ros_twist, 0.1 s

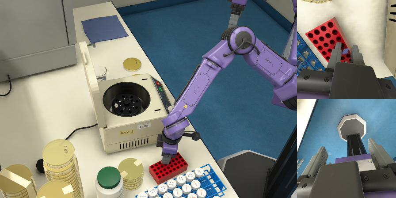R 356 45 390, 0 0 -100, 0 -100 0, 94. L 441 512 53, 6 2 -100, 27 -96 0, 24. Camera 279 1235 1150, 22 -65 -73, -93 -37 4

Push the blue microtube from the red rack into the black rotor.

right_twist: {linear: {x: 0.000, y: 0.000, z: 0.000}, angular: {x: 0.00, y: 0.00, z: 0.00}}
right_gripper: {position: 0.094}
left_twist: {linear: {x: -0.001, y: -0.001, z: 0.000}, angular: {x: 0.04, y: -0.06, z: 0.09}}
left_gripper: {position: 0.008}
